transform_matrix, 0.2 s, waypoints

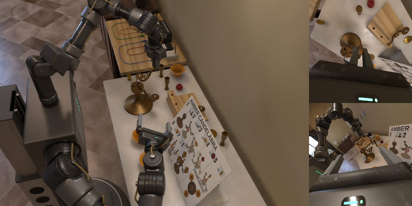R 427 -106 335, 25 97 -7, 87 -26 -42, 110. L 538 309 274, 3 2 -100, 50 -87 0, 14. Base. Camera 251 -832 1215, 16 67 -72, 97 -24 -1
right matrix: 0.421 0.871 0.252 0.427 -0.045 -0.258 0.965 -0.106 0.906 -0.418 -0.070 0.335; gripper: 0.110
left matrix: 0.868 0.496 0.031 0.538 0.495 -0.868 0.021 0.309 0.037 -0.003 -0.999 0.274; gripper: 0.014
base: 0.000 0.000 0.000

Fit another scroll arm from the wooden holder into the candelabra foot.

right matrix: 0.420 0.872 0.252 0.426 -0.044 -0.258 0.965 -0.106 0.906 -0.417 -0.070 0.336
left matrix: 0.969 0.247 0.025 0.526 0.247 -0.969 0.011 0.311 0.027 -0.005 -1.000 0.284; gripper: 0.000
